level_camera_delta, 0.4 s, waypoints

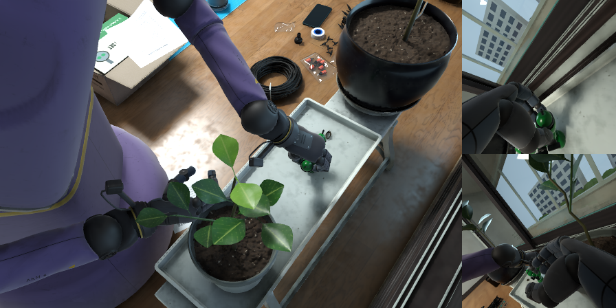R -90 605 352, 38 21 90, 92 -1 -39, 26, tips 17 20 105, 26 61 106, 7 61 106. L 140 730 454, 16 96 25, -94 7 33, 23, tips 17 -19 106, 26 -57 106, 7 -57 106. Camera 1056, -4 83 55, 100 5 0

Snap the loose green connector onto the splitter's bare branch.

R500500500500500500501t500500500i500499500m500499500 L502508504499500500485t508466487i500522490m500511496
